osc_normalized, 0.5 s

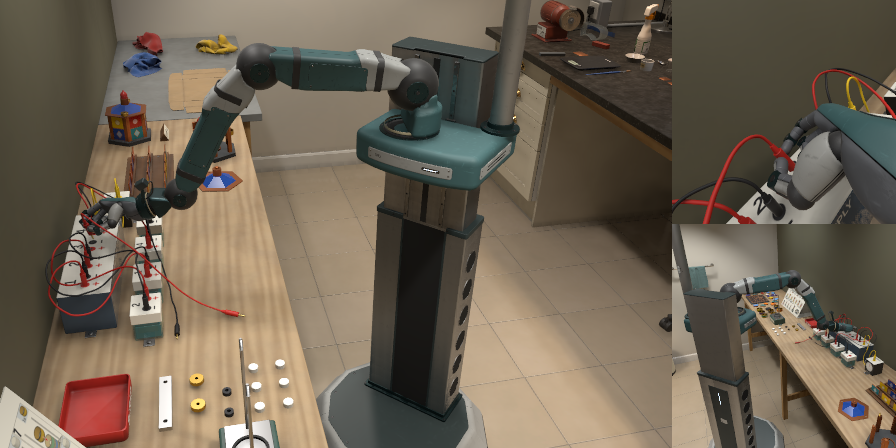R 573 -557 152, 91 -17 -38, -20 -98 -3, 0, tips 18 36 106, 20 57 107, 6 45 62. Base. Camera 1353 645 947, -72 -47 -50, -55 83 1

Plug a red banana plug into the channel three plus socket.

[0.027, -0.036, -0.121, 0.103, -0.119, -0.055, 1.00, 0.000, 0.000, 0.000, 0.000, 0.000, 0.000, 0.000, 0.000, 0.000, 0.000, 0.000, 0.000]
